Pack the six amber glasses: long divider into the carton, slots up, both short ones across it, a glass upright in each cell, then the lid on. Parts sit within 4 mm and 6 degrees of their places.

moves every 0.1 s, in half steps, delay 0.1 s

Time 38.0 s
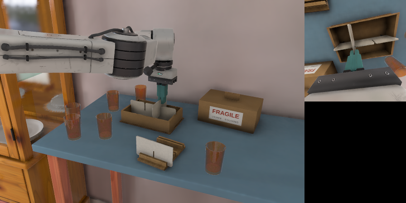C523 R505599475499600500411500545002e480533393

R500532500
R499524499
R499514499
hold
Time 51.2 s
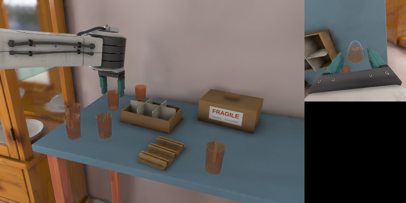C523 R456599498500600500411500545073e467534413

hold
hold
R500500500500500500475
hold
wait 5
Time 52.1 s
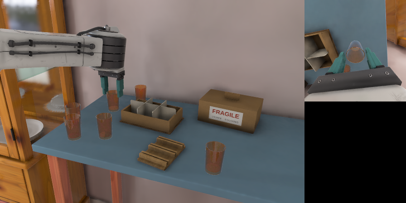C523 R456599498500600500411500545058e467535413

hold
R501488499
R501468499501500501495
R512444495
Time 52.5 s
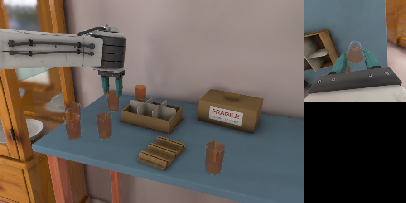C523 R456597498500600500411500545052e467533413

R531426490500500500500
R556422483
R576436475e525462472
R592454469e527470467
